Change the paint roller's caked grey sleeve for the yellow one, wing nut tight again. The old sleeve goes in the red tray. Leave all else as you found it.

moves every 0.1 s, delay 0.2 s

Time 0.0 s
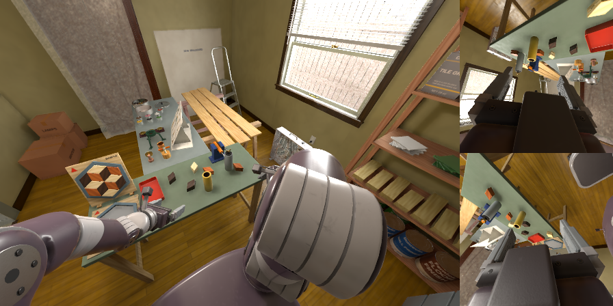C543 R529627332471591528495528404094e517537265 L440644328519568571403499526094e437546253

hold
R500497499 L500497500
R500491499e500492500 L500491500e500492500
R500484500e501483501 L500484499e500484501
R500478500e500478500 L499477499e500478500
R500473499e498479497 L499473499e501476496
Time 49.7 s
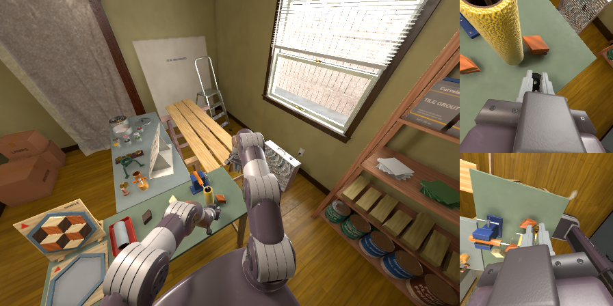C543 R510684406500600500585500447013e516586350 L477714367516575564597500475018e461609300

L497450504
L497450505500499500500
L494451509500498500500
L490455516500497500500
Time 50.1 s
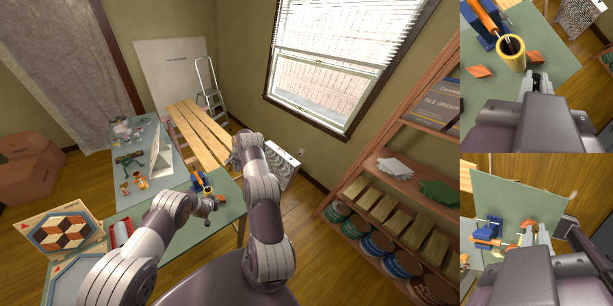C543 R510684406500600500585500447013e516586350 L476693369515575564597500476018e459591297

L484470526499496500500
L479486534500495500500
L479496533500495500500
L483500526501496499500
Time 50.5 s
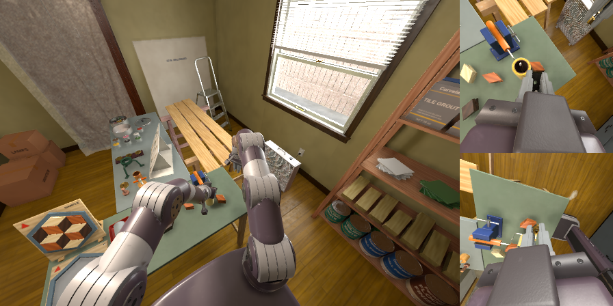C543 R510684407500600500585500447013e516586350 L471681378512575564598500481018e455585297

L489500514
L496499502501499500500
L499498498
hold
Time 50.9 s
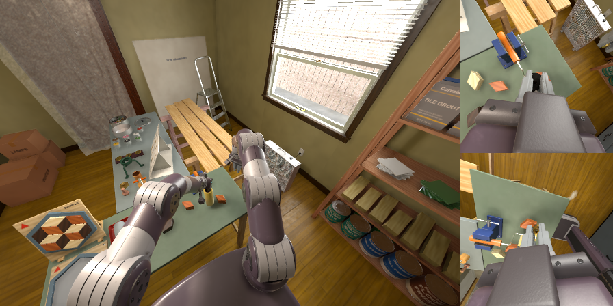C543 R510684406500600500585500447013e516586349 L465681387510575565599500486018e453589299

hold
L500502498
L500505498
L500507497
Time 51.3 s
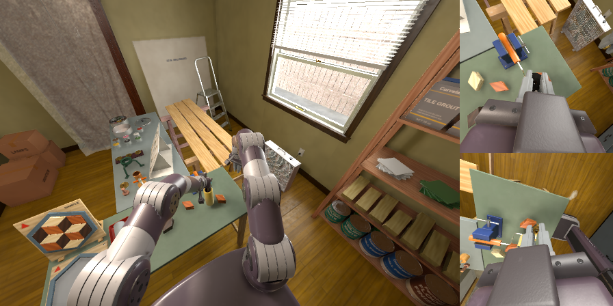C543 R510684406500600500585500447013e516586350 L465681387509575566599500486018e453589300

L500507497
L500507498
L500506499
hold
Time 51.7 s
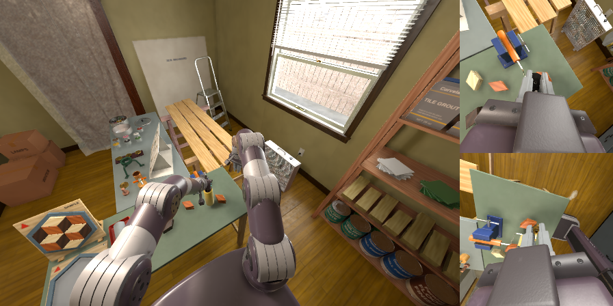C543 R510684406500600500585500447013e516586350 L465684386509575565599500486018e453592300

L500499499
hold
hold
hold
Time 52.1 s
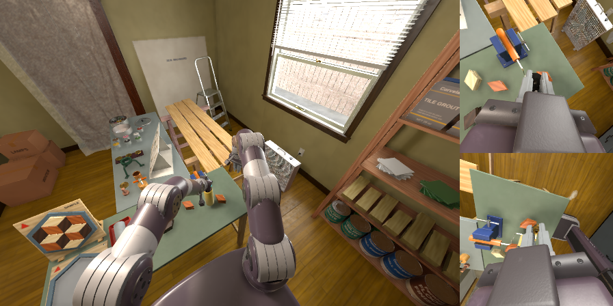C543 R510684406500600500585500447013e516586350 L465686386509575565599500486018e453593301

hold
L500498499
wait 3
L500503499
L500508499
L500513499
L500515499
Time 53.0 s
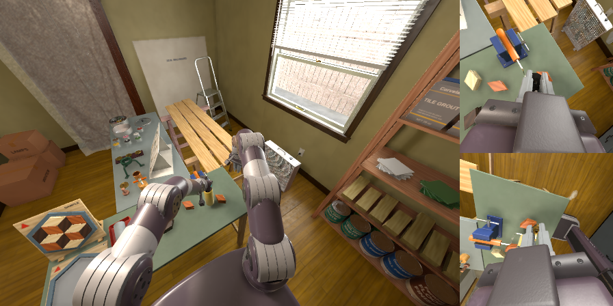C543 R510684406500600500585500447013e516586350 L465687387509575565599500486018e453594301

L500518498
L500523499
L500513500
L500508498
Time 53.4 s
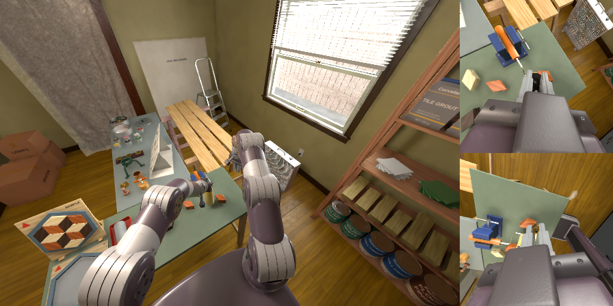C543 R510684407500600500585500447013e516586351 L465693387509575566599500486018e454599303

L500506499
hold
hold
L500501499499500500510
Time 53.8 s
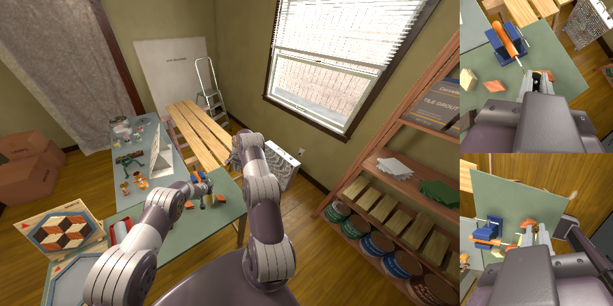C543 R510684407500600500585500447013e516586351 L465694387509574566599500486018e453600303

R497499498 L500499499499500500521
R488499493500497500500 L500498499
R476499485500494500500 L500497496
R464499478500491500500 L498492487
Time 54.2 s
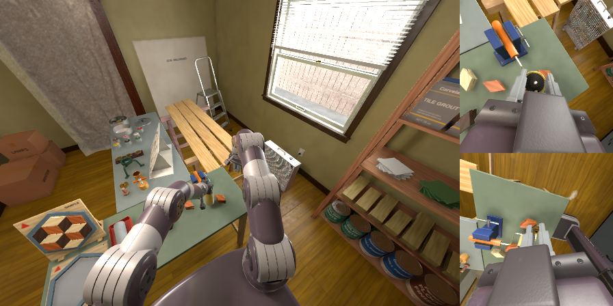C543 R509684406500600500585500448013e515585349 L465695387509575565599500486039e453600303

R456499473500489500500 L496487476500500500505
R453499472500488501500 L494485464
R453499473500488501500 L493487455500500500508
R453500473500488501500 L493491451
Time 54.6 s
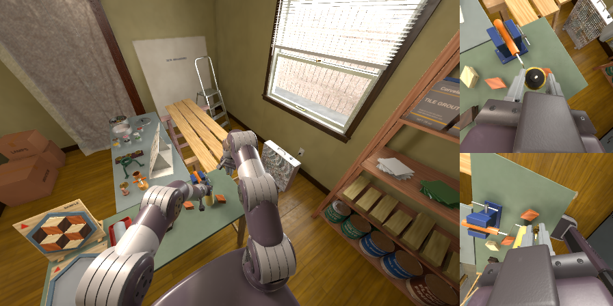C543 R493685397500600500592500460013e505581345 L464691380509575565599500486044e453591299

R453501473500488500500 L492496451500500500509
R456503475500489500500e484502493 L492498450e498482489
R463506479500490501500e478505492 L492498451499500500505
R478511487500494501500 L493499458
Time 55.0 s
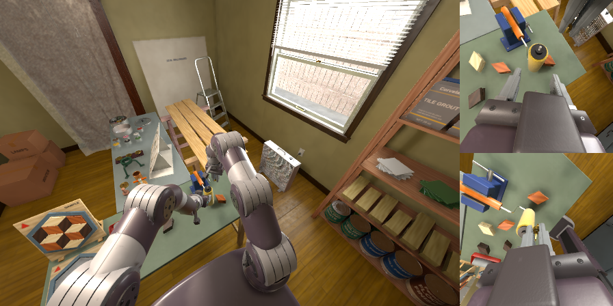C543 R471686385500600500598500479013e494580340 L461688358510575566599500486061e452582293

R492515494 L495500467500500501500
R499513499 L498500481
R501510500500500500500 L500499493
R501507500
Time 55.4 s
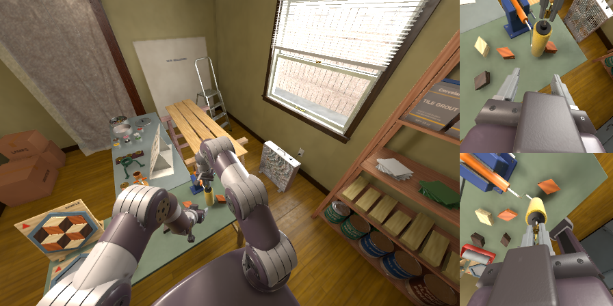C543 R466691382500600500599500484013e490585340 L459689344509575566599500486066e452579289

R500505499
hold
hold
hold
